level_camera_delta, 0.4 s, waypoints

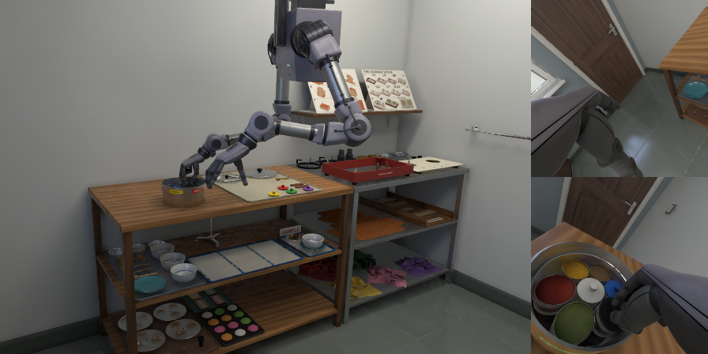R -340 517 1935, -7 100 -5, -97 -8 -22, 5, tips 15 36 124, 21 57 126, 5 56 125, -12 43 56, -28 40 51. L -114 362 1359, 0 100 0, 98 0 22, 96, tips 15 12 123, 26 -105 124, 5 -106 125, -16 -106 122, -40 -102 103. Base. Camera 593, 1 24 97, 100 -3 0

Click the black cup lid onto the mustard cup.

R500503500500500500495t502512496i499492498m500494498r500500500l500500500 L500500500 B500500500
